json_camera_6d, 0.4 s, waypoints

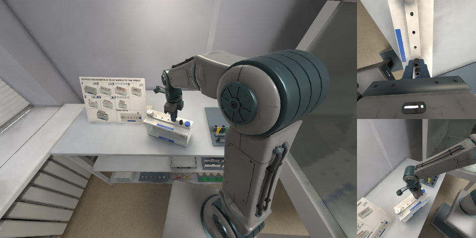R -22 -7 628, 0 68 73, 37 -68 63, 17. Base. Camera 641, 0 -68 -74
{"arm": {"position": [-0.022, -0.007, 0.628], "rotation": [-0.928, -0.273, 0.254, 0.373, -0.682, 0.629], "gripper": 0.017}, "base": [0.000, 0.000, 0.000]}

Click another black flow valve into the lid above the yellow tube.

{"arm": {"position": [-0.022, -0.001, 0.635], "rotation": [-0.928, -0.273, 0.254, 0.373, -0.682, 0.629], "gripper": 0.000}, "base": [0.000, 0.000, 0.000]}
